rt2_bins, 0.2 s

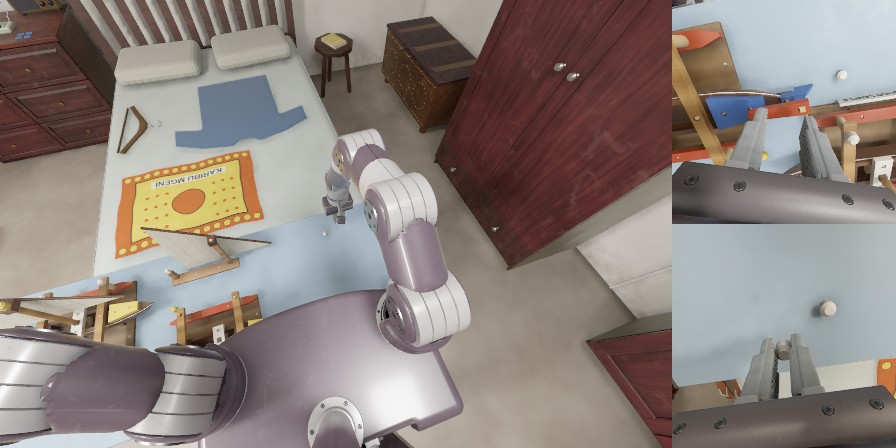R 497 -186 57, 1 -1 -100, 0 100 -1, 17. L 196 496 158, 0 -1 -100, 35 94 -1, 36. Base. Head -18 60. Camera 5 -18 910, 48 -16 -87, -31 -95 0

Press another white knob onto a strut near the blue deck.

0 112 160 135 128 128 128 255 124 160 125 129 129 142 157 128 128 128 128 128
